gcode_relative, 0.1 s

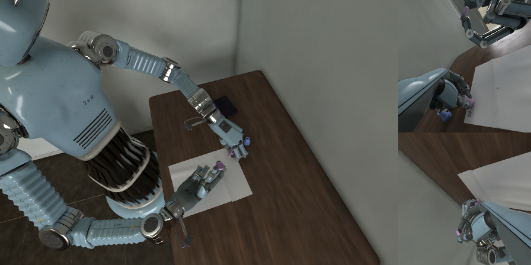R 557 82 920, 22 67 71, 8 71 -70, 16, tips 16 72 127, 26 104 128, 7 105 128, -10 65 58, -22 63 51. L 549 219 779, 0 0 -100, -99 17 0, 6, tips 16 -76 125, 26 -98 127, 6 -99 127, -9 -62 63, -21 -61 55. Camera 682 -129 1523, -34 42 -84, 86 51 -9

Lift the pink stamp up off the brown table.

T1 G91 G1 X0.1 Y-0.1 Z-0.9 A0.0 B0.0 C0.0 S0.8
T2 G91 G1 X0.2 Y-0.4 Z7.4 A0.0 B0.0 C0.0 S0.0
T2 M100 (ring) -0.4 -0.3 -1.3
T2 M100 (little) -0.3 -0.6 -1.4
